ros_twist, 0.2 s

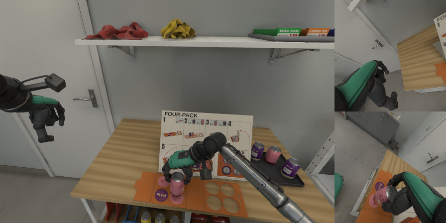R 438 -93 974, 0 0 -100, 39 92 0, 46, tips 15 15 124, 24 75 125, 6 77 125, -10 42 56, -22 42 51. L 471 259 1205, -1 0 -100, -100 -9 1, 37, tips 15 -11 112, 15 -82 113, 6 -43 74, -10 -41 66, -21 -39 59. Base. Camera 98 -12 1468, 86 -11 -50, -12 -99 0

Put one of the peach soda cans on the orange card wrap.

right_twist: {linear: {x: 0.002, y: 0.001, z: -0.111}, angular: {x: 0.00, y: 0.00, z: 0.00}}
right_gripper: {position: 0.031}
right_thumb: {thumb_x: 0.000, thumb_y: 0.000, thumb_z: 0.000}
right_index: {index_x: 0.000, index_y: 0.000, index_z: 0.000}
right_middle: {middle_x: 0.000, middle_y: 0.000, middle_z: 0.000}
right_ring: {ring_x: 0.000, ring_y: 0.000, ring_z: 0.000}
right_little: {little_x: 0.000, little_y: 0.000, little_z: 0.000}
left_twist: {linear: {x: 0.000, y: 0.000, z: 0.000}, angular: {x: 0.00, y: 0.00, z: 0.00}}
left_gripper: {position: 0.037}
left_thumb: {thumb_x: 0.000, thumb_y: 0.000, thumb_z: 0.000}
left_index: {index_x: 0.000, index_y: 0.000, index_z: 0.000}
left_middle: {middle_x: 0.000, middle_y: 0.000, middle_z: 0.000}
left_ring: {ring_x: 0.000, ring_y: 0.000, ring_z: 0.000}
left_little: {little_x: 0.000, little_y: 0.000, little_z: 0.000}
cmd_vel: {linear: {x: 0.000, y: 0.000}, angular: {z: 0.00}}
